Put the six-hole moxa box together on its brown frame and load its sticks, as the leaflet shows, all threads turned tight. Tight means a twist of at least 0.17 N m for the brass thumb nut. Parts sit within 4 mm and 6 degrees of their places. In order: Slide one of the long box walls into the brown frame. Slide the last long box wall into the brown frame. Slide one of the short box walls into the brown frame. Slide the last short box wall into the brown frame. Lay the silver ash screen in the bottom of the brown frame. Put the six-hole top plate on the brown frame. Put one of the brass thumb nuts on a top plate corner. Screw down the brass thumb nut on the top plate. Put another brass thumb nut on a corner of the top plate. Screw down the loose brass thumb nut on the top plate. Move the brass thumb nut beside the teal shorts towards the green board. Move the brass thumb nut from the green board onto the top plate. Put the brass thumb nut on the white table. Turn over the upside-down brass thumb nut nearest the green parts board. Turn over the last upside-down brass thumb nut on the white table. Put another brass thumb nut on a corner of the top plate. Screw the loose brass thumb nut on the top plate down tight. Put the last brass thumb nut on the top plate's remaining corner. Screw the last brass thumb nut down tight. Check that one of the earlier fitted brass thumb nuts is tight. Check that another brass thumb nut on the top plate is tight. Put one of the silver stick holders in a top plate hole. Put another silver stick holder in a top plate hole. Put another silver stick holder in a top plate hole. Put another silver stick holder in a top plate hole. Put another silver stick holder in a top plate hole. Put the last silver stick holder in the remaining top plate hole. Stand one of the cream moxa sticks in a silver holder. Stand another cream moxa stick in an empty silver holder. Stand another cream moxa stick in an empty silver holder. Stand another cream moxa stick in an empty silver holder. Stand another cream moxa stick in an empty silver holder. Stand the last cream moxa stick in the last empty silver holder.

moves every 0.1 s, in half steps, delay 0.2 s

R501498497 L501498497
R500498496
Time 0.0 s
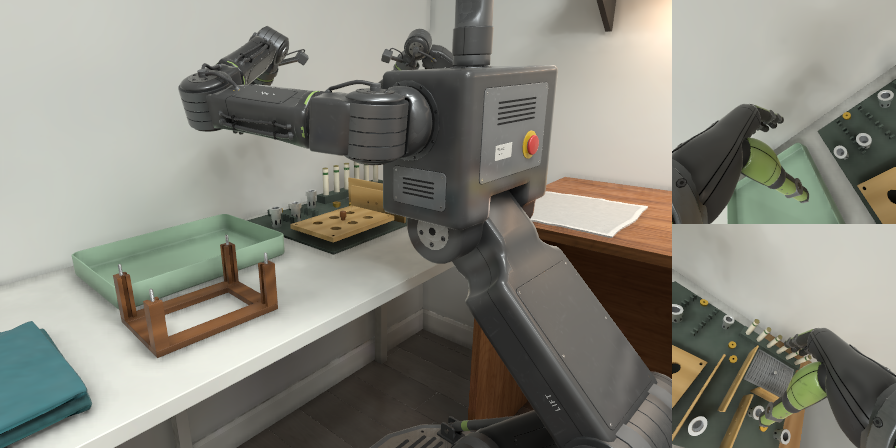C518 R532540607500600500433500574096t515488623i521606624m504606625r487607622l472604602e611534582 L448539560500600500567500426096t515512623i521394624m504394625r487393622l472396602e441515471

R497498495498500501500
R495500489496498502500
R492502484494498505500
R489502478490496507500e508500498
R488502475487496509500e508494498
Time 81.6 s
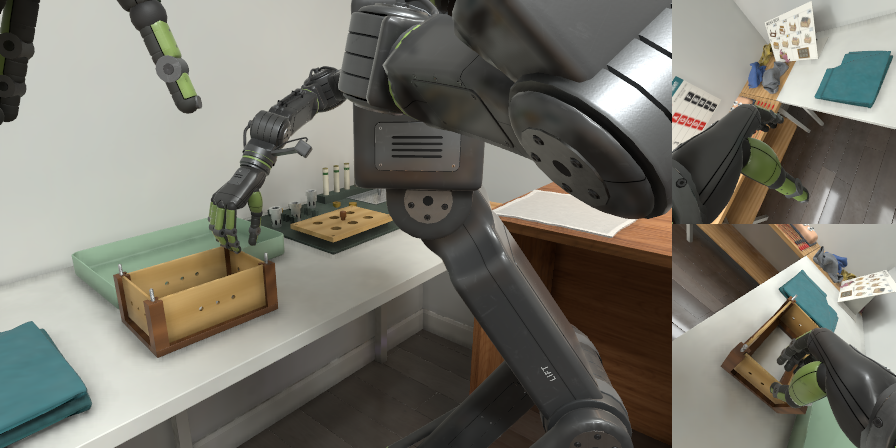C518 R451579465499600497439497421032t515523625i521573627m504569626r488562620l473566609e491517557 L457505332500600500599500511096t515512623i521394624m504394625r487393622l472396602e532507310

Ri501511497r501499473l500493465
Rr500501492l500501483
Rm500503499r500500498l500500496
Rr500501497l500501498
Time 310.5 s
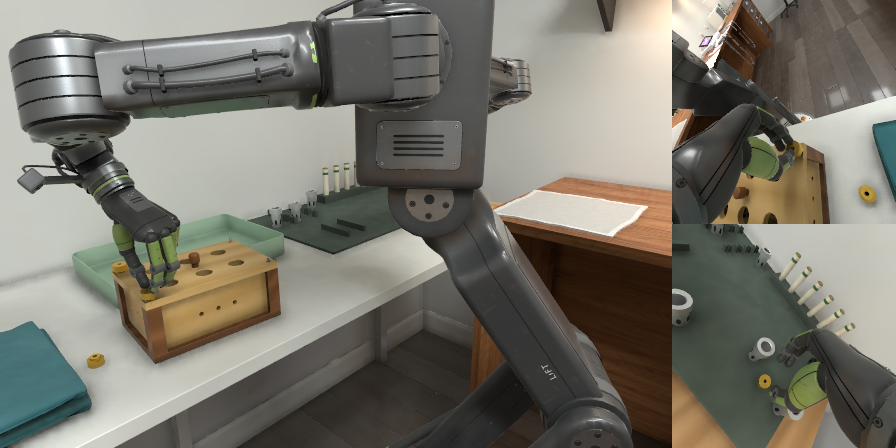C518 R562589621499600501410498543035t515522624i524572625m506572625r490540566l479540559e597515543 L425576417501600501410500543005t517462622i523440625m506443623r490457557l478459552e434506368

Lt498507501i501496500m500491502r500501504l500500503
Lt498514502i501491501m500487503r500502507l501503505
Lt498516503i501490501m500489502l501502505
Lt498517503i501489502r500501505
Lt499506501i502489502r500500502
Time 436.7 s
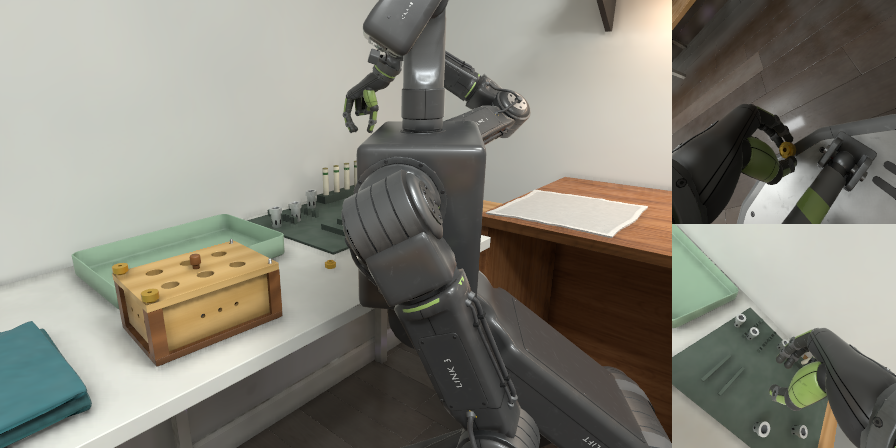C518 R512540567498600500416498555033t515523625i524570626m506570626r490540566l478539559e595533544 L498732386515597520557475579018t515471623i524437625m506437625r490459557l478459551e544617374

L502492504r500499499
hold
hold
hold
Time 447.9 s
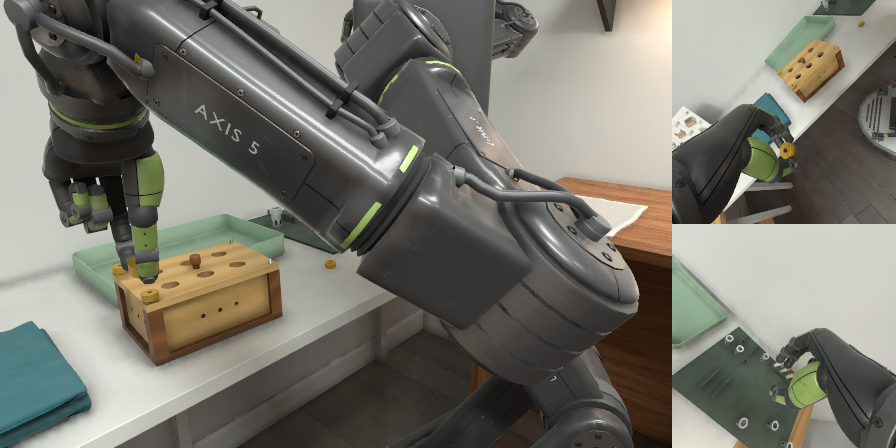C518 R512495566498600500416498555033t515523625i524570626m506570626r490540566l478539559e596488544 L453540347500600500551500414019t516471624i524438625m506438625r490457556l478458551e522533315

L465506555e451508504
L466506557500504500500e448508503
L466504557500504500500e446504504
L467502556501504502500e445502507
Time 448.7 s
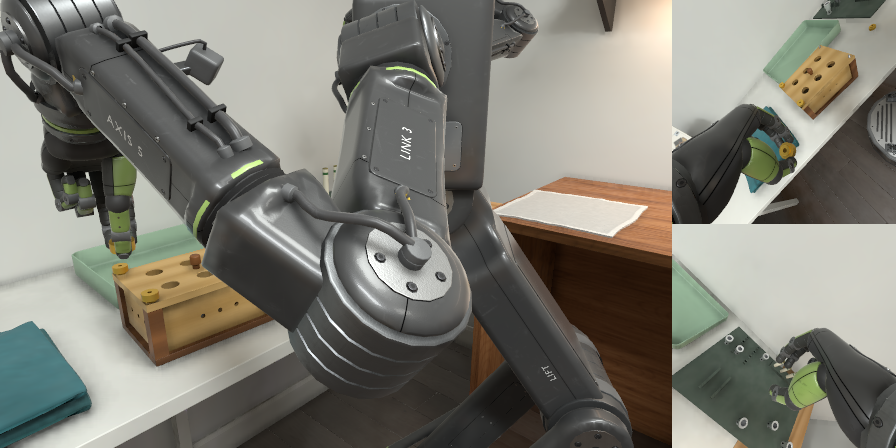C518 R512495566498600500416498555033t515523625i524570626m506570626r490540566l478539559e596488544 L439543371500600500546500411018t515471624i524438625m506437625r490457556l478458551e500536316

L476496547501504502500e451504518
L478494546e450506520
L481494547503504501500e450508525
L482492549e450510529
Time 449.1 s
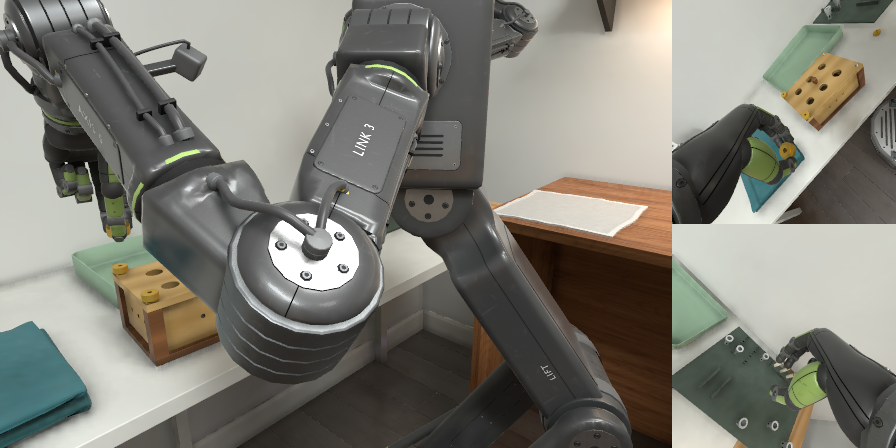C518 R512495566498600500416498555033t515523625i524570626m506570626r490540566l478539559e596488544 L433542382500600500543500410018t515471624i524438625m506437625r490457556l478458551e488535319

L483492551500504500500e446512535
L483490555500506500500e443510539
L483490560500506500500e442508542
L483490562501506502500
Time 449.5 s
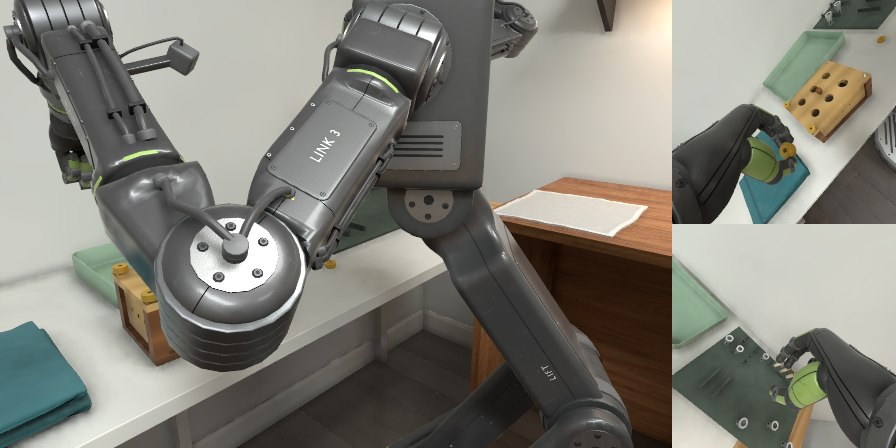C518 R512495566498600500416498555033t515523625i524570626m506570626r490540566l478539559e596488544 L430541393500600500540500408018t515471624i524438625m506437625r490457556l478458551e476537325

L487488564501506502500
L489488563500506500500e451490540
L489488559e457482530
L490490552503502501500e465480524
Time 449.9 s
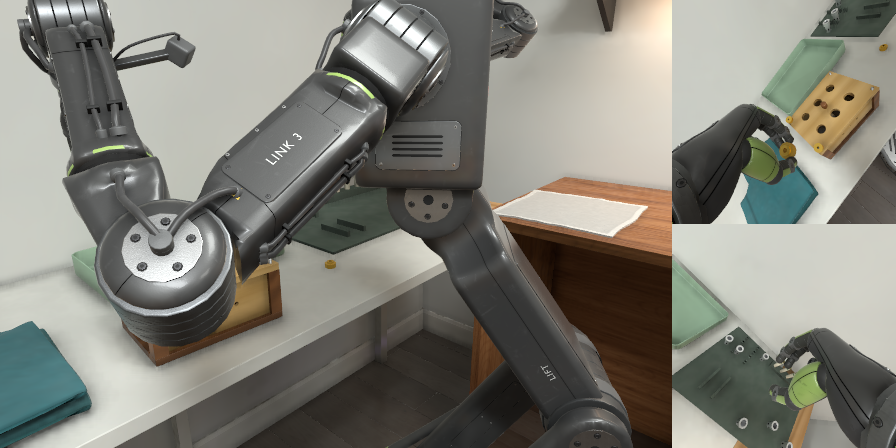C518 R512495567498600500416498555033t515523625i524570626m506570626r490540566l478539559e596488544 L426539407500600500536500407018t515471624i524438625m506437625r490457556l478458551e463538335

L493492541e474480515
L493492530e480478510
L494494523e487482504
L495494516e490484503
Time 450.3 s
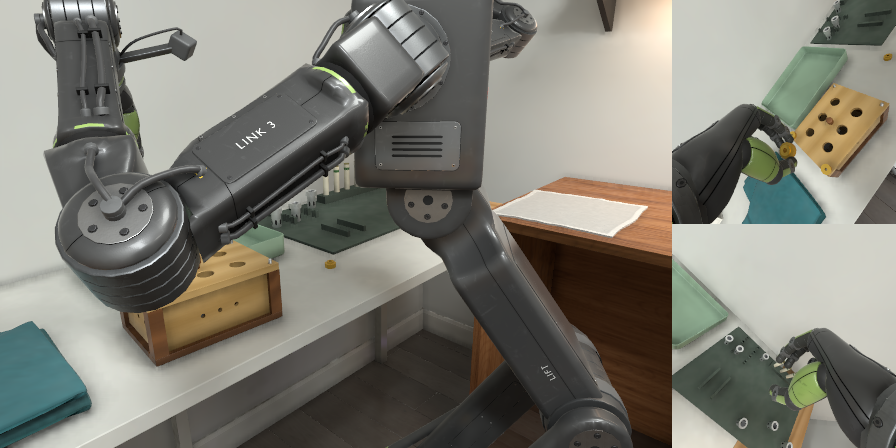C518 R511495567498600500416498555033t515523625i524570626m506570626r490540566l478539559e596488544 L424537419500600500534500406018t515471624i524438625m506437625r490457556l478458551e455533341

L496496511500500500500e492486502
L498496505e496490500
L499498503e497494499
hold
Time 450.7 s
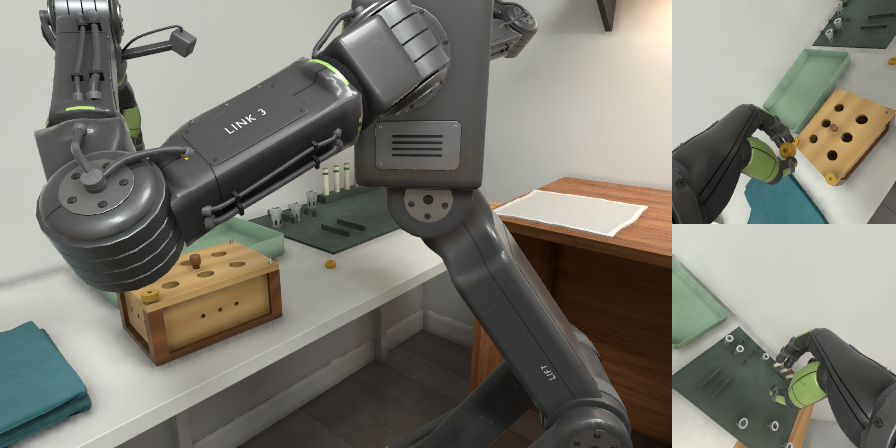C518 R511495567498600500416498555033t515523625i524570626m506570626r490540566l478539559e596488544 L423536423500600500534500406018t515471624i524438625m506437625r490457556l478458551e452530342

hold
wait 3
L500498496
L502498495t503491498
hold
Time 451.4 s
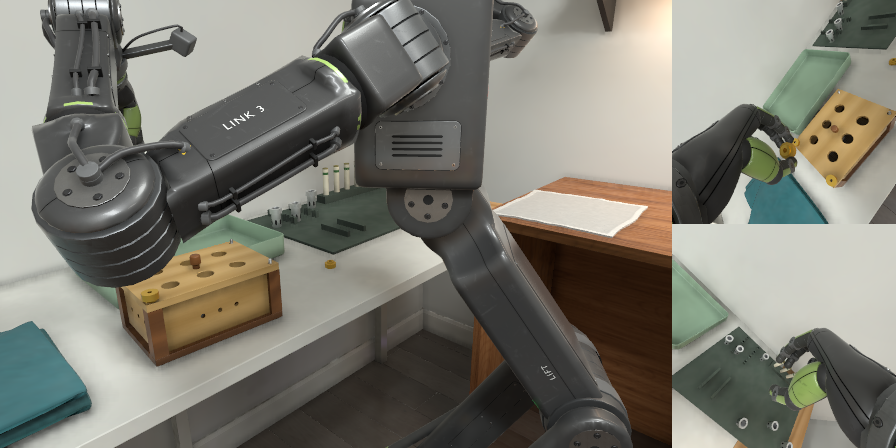C518 R511495567498600500416498555033t515523625i524570626m506570626r490540566l478539559e596488544 L423536423500600500534500406018t515471624i524438625m506437625r490457556l478458551e452529342

hold
hold
L517508516500508500500
L536520533500520500500t500495499i499504499m500501500
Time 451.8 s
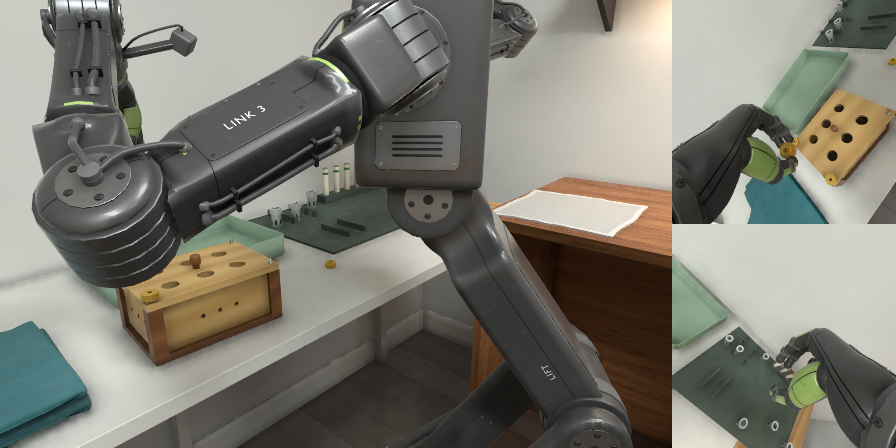C518 R512495567498600500416498555033t515523625i524570626m506570626r490540566l478539559e596488544 L423535423500600500534500406018t517471624i524438625m506438625r490457556l478458551e452529342

L552534546500528500500
L563542556502534499500
L569548560501536497500m500502499
L567548559499536498500
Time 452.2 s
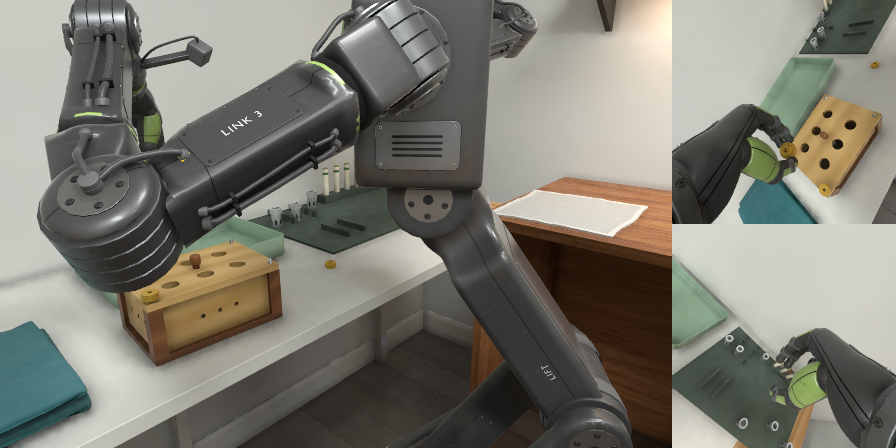C518 R511495567498600500416498555033t515523625i524570626m506570626r490540566l478539559e596488544 L430540429500600500521500402019t516472624i524438625m506437625r490457556l478458551e451532345

L567548559500536500500t501493498i499505498
L568548560502536499500t501492498m500503498
L568550558502536499500
L566550557502534499500t501491498i499506498
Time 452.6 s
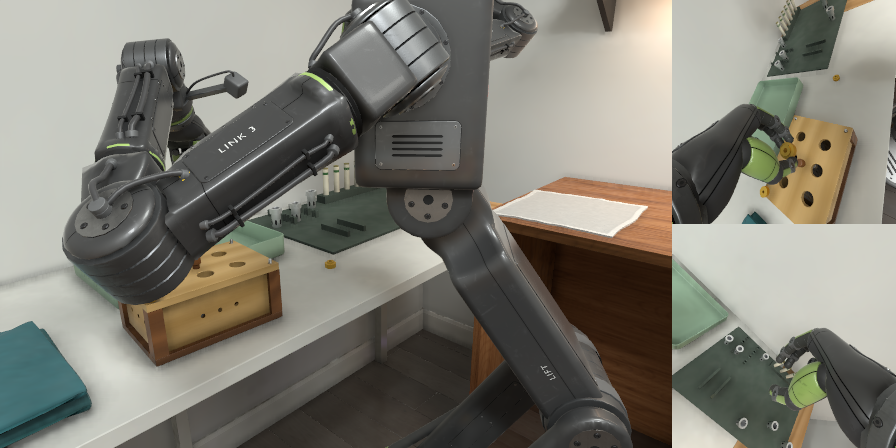C518 R512495567498600500416498555033t515523625i524570626m506570626r490540566l478539559e596488544 L445551443500600499494499400019t516472624i524438625m506437625r490457556l478458551e449540355

L566550557502534499500
L566550557502534499500t501490498m500504499
L566548557502534499500
L567550559502536499500
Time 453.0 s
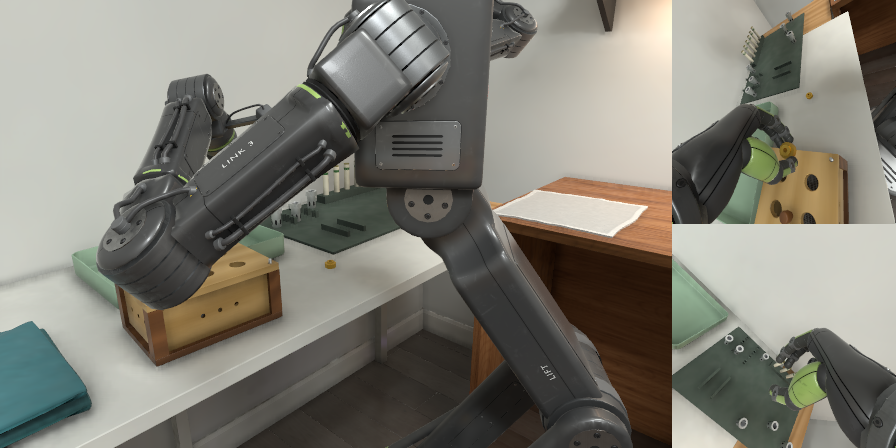C518 R512495567498600500416498555033t515523625i524570626m506570626r490540566l478539559e596488544 L460562457501600500467500406019t516471624i524438625m506437624r490457556l478458551e450548368

L566550557500536500500
L568550556500534500500
L568550556502534499500
L566552557502534499500
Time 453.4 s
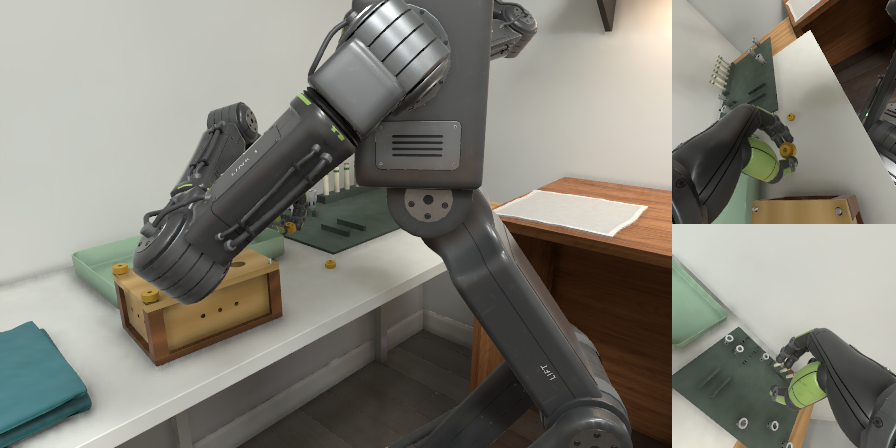C518 R512495567498600500416498555033t515523625i524570626m506570626r490540566l478539559e596488544 L475574470501600499443500418018t516471624i524438625m506438625r490457556l478458551e452553383

L565552555502534499500
L565552555502534499500
L565554555504534498500e516494574
L560554551502532499500e503474574
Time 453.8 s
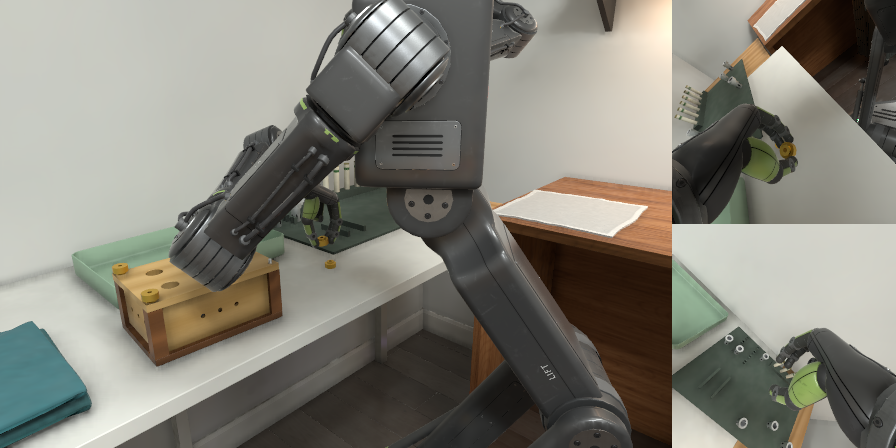C518 R512495567498600500416498555033t515523625i524570626m506570626r490540566l478539559e596488544 L491588484501600499421500438018t516471624i524438625m507438625r490457556l478458551e458558403

L545546538502524499500e509480560
L530536525502516499500e519498539
L515520513e514504520
hold
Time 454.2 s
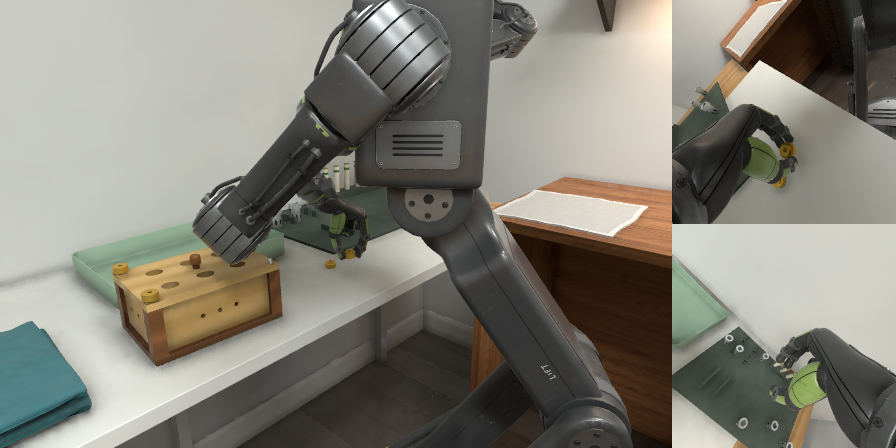C518 R512495567498600500416498555033t515523625i524570626m506570626r490540566l478539559e596488544 L502598494502600499411501455018t516471624i524438625m507438625r490457556l478458551e459554414

hold
hold
Lt500491498
hold
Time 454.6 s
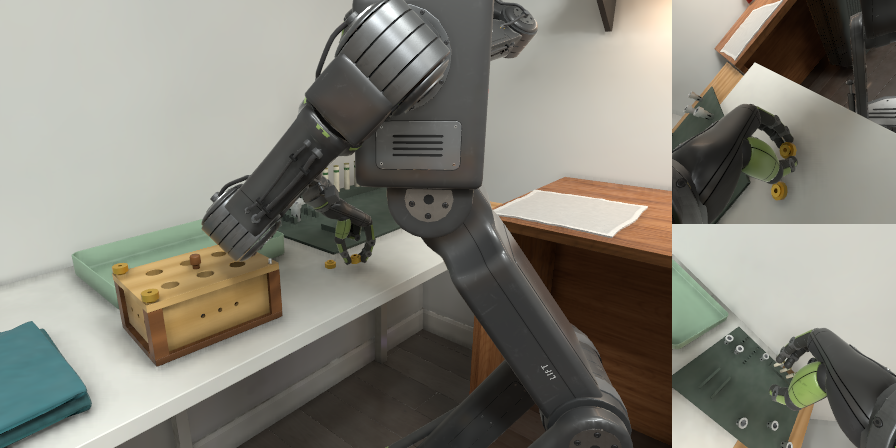C518 R512495567498600500416498555033t515523625i524570626m506570626r490540566l478539559e596488544 L504601496502600499409501458018t516471624i524438625m507438625r490457556l478458551e461555417

L499504498
L499514498
L499520498
L501518497
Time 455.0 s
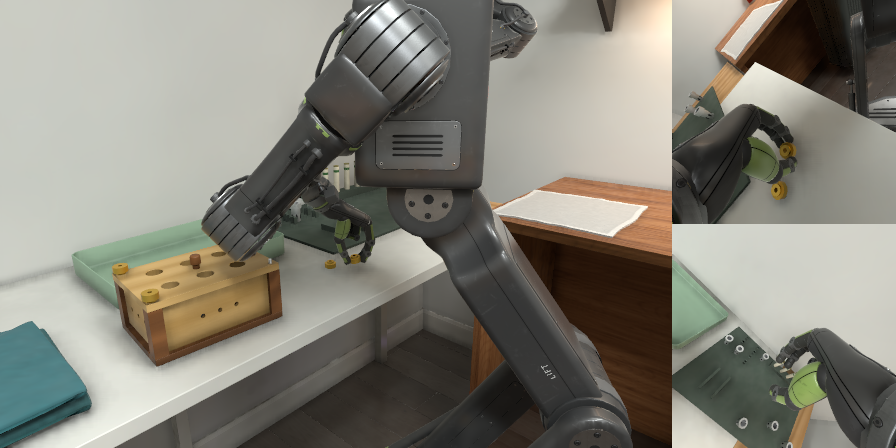C518 R512495567498600500416498555033t515523625i524570626m506570626r490540566l478539559e596488544 L504601496502600500409501458018t515471624i524438625m507437625r490457556l478458551e461555417

L501514497
L499512498
hold
hold
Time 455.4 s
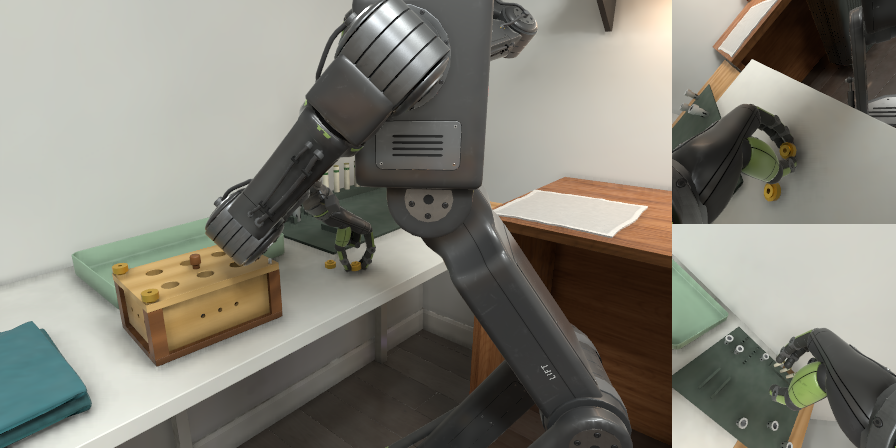C518 R512495567498600500416498555033t515523625i524570626m506570626r490540566l478539559e596488544 L504605496502600499409501458018t515471624i524438625m507437625r490457556l478458551e463557416

hold
L498502496t500495499i500503500m500502500
L498498496t499500500i500501500m500501500
Lt500502500i500498500m500498500
L499498498t500504500i500496500m500496500
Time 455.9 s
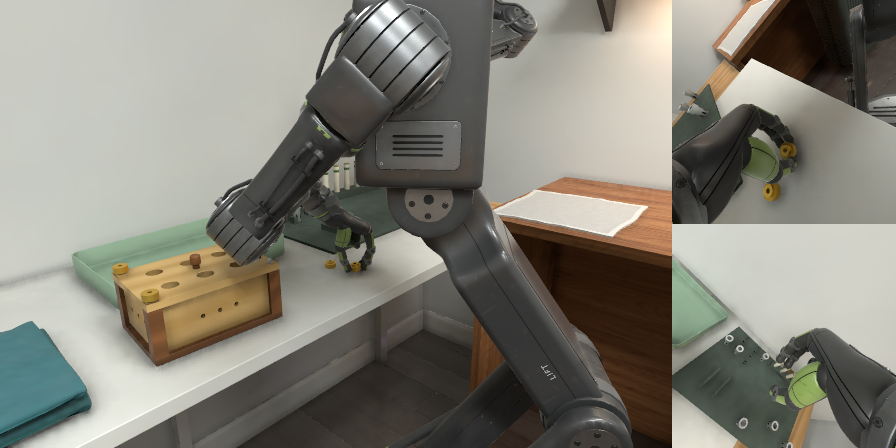C518 R512495567498600500416498555033t515523625i524570626m506570626r490540566l478539559e596488544 L504605496501600499409501458019t515471624i524438625m507437625r490457556l478458551e463556416

Lt500506500i500492500m500492500r500501502l500501501
Lt500506500r500502506l501503503
Lr500501505l501502505
L499494498t500501500r500501503
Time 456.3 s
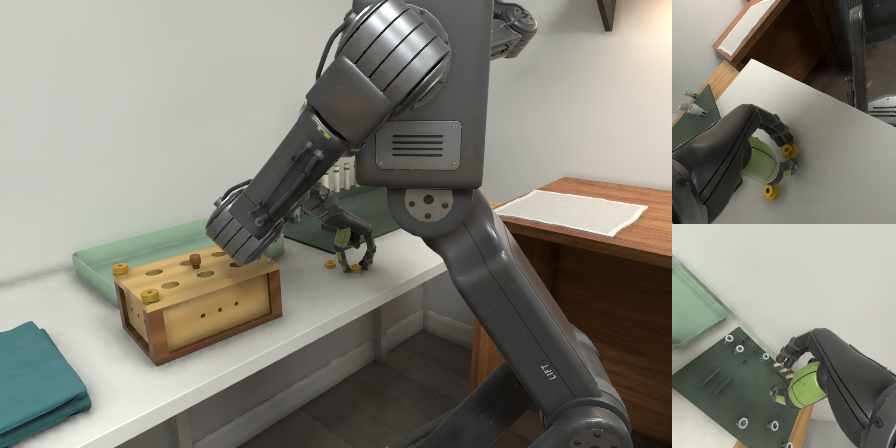C518 R512495567498600500416498555033t515523625i524570626m506570626r490540566l478539559e596488544 L504605496502600499409501458027t515475624i524433625m507433625r490458556l478459551e462556416

L499474498t500499500r500500502l500500502
L496452497i499500500r500500502l500500502
L488440488500498500500r500500502
L476440474500492500500r500500502l501500502
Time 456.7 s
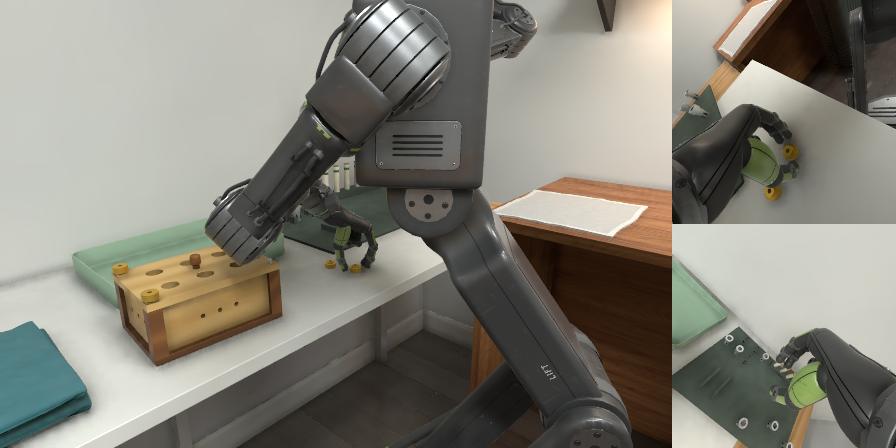C518 R512495567498600500416498555033t515523625i524570626m506570626r490540566l478539559e596488544 L504603496502600499409501458035t515478624i524429625m507429625r490459561l479461556e462556416

L457446452500484500500r500500502e452476448
L439454430500476500500r500500502l500500502e447476419
L433460422500472500500
L434462421499472498500r500500501l500500501
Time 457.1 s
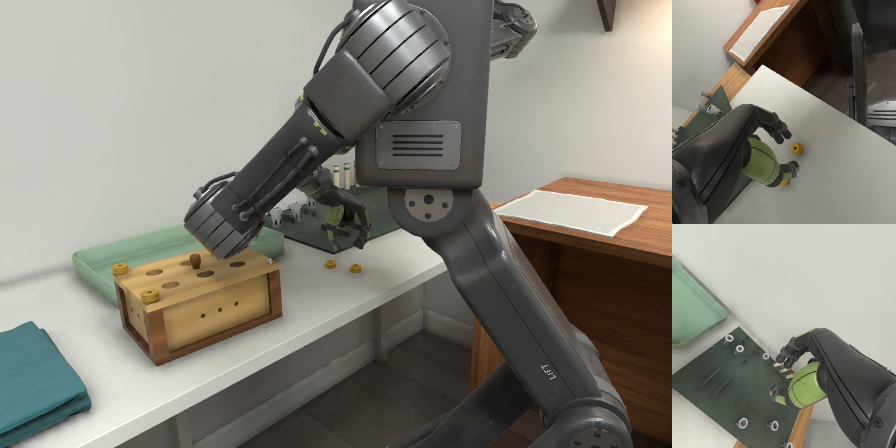C518 R512495567498600500416498555033t515523625i524570626m506570626r490540566l478539559e596488544 L499591490501600500412501452034t515478624i523429625m507429625r490459564l479461558e454552410

L434462421498472501500
L436462420498472501500
L438462419500472500500
L437462417500470500500
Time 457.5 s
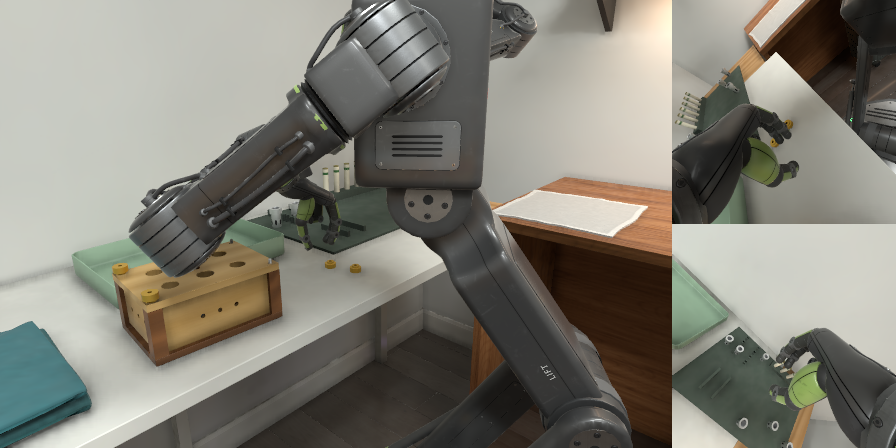C518 R511495567498600500416498555033t515523625i524570626m506570626r490540566l478539559e596488544 L484582473501600500425501434034t515478624i523429625m507429625r490459566l478461560e447548387

L438462419498470501500
L440462418497468499500
L441462415499468498500
L444462414500468500500
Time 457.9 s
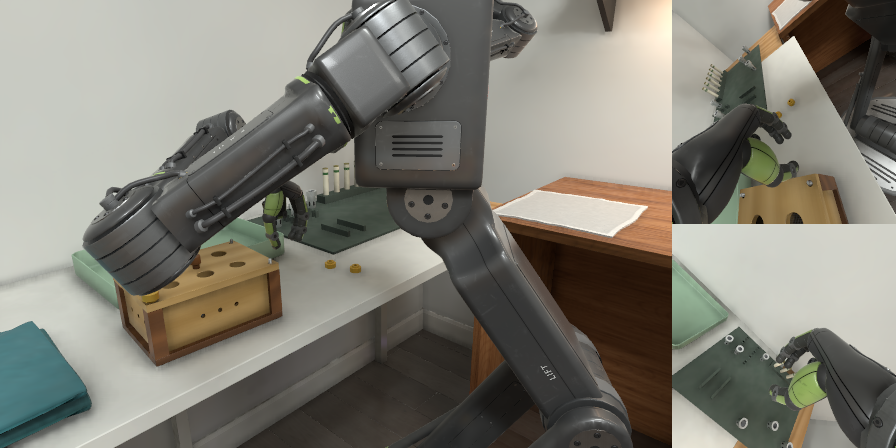C518 R512495567498600500416498555033t515523625i524570626m506570626r490540566l478539559e596488544 L471573455501600501441501419034t515478624i523429625m507429625r490459566l479461560e447542364

L444460414498466501500
L446458413498464501500
L451458413500464500500
L451458410500464500500
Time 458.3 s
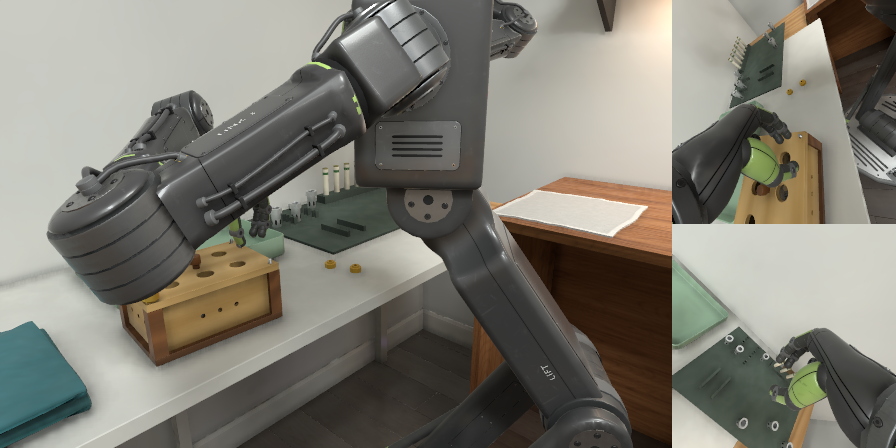C518 R512495567498600500416498555033t515523625i524570626m506570626r490540566l478539559e596488544 L458565436501600501464501407034t515478624i523429625m507429625r490459566l479461560e454532341

L454458411498462501500
L459458416498462501500
L462458418500462500500
L465458419500464500500
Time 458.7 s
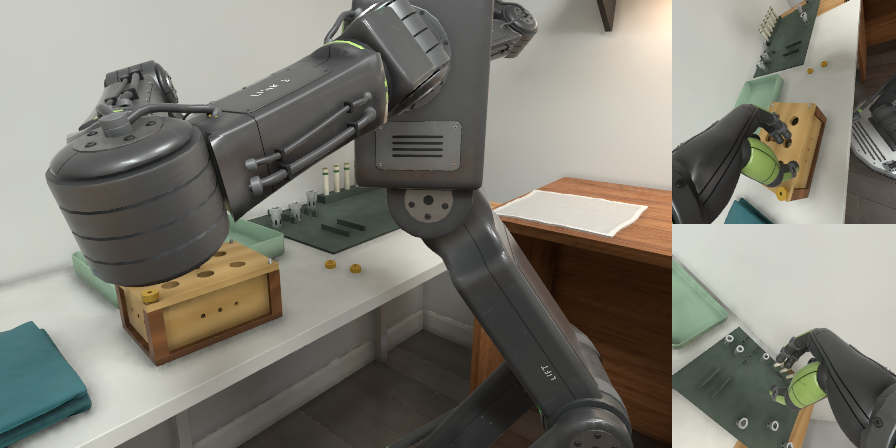C518 R512495567498600500416498555033t515523625i524570626m506570626r490540566l478539559e596488544 L447555417500600501492501400034t515478624i523429625m507429625r490459566l479461560e467519323

L470458421500464500500
L473458422500462500500
L476460425500462500500
L480460427500462500500
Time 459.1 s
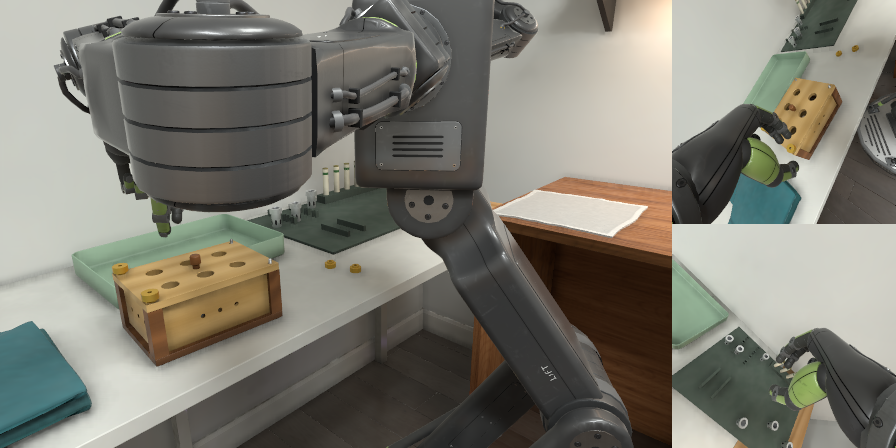C518 R512495567498600500416498555033t515523625i524570626m506570626r490540566l478539559e596488544 L440546399499600501520501402034t515478624i523429625m507429625r490459566l479461560e484505312

L486460431500462500500e571456490
L489458432497464499500e564460495
L493458432497464499500e566462499
L497462435500462500500
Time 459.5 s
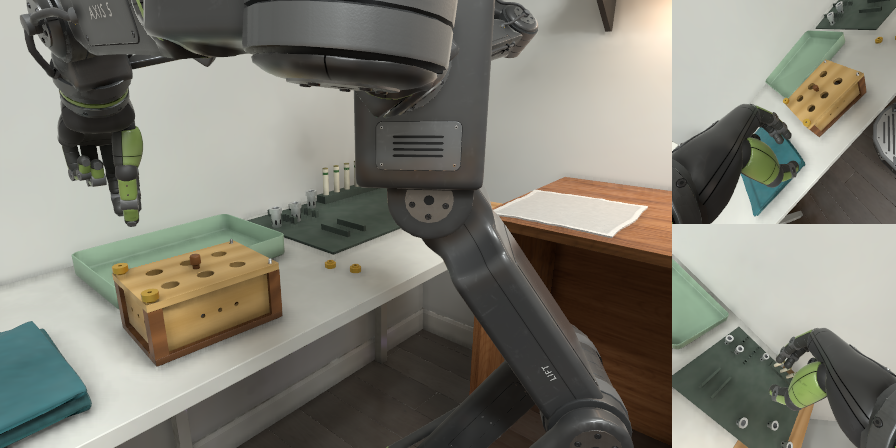C518 R512495566498600500416498555033t515523625i524570626m506570626r490540566l478539559e596488544 L436537383499600501548502412034t515478624i523429625m507429625r490459566l479461560e500492308

L500460436500462500500e564474504
L505460437500462500500e562480508
L508462440500462500500
L512462443499462498500
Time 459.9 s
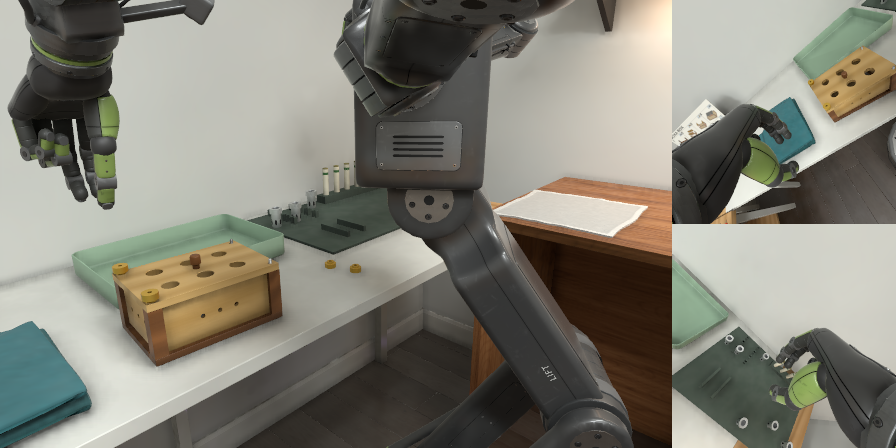C518 R512495566498600500416498555033t515523625i524570626m506570626r490540566l478539559e596488544 L436528368499600501571502429034t515478624i523429625m507429625r490459566l479461560e515485309

L515460444499464498500
L518462446500464500500
L522462449500462500500
L526462449500462500500
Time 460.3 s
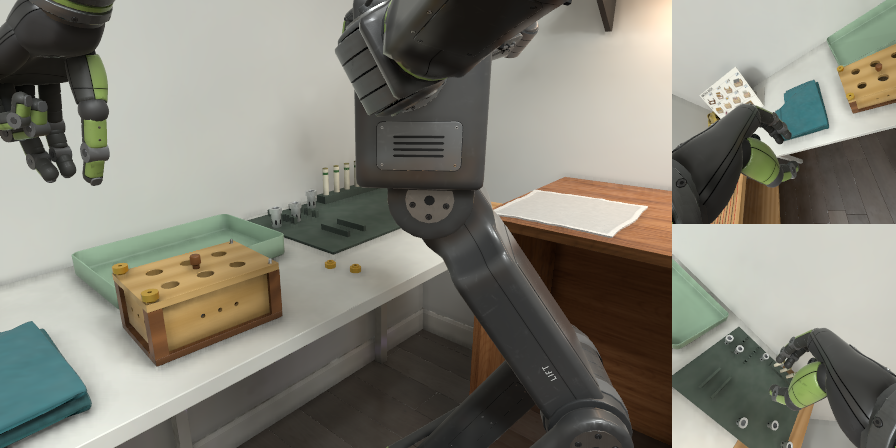C518 R512495566498600500416498555033t515523625i524570626m506570626r490540566l478539559e596488544 L439520355499600501588501452034t515478624i523429625m507429625r490459566l479461560e528480312

L532464451500464500500
L534464452499464498500e553492525
L536466456499462498500e546512516
L538470459500464500500e538530508
